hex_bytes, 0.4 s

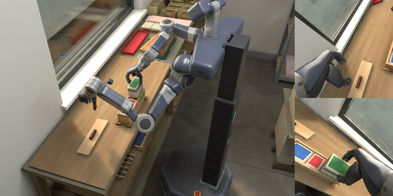R -94 1137 1503, 5 100 -2, -94 6 34, 51, tips 15 14 124, 23 80 126, 6 80 125, -10 43 56, -22 42 51. L -320 1087 1242, 0 100 0, 59 0 -81, 53, tips 15 -12 124, 24 -81 125, 7 -80 125, -10 -40 66, -22 -39 59. Base. Camera 2117, -1 64 77, 100 2 0

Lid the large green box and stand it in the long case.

7DD8098377F2810808A11800800800800800800800800800800800800800800800800800800800800800719800800800800800800800800800800800800800800800800800800
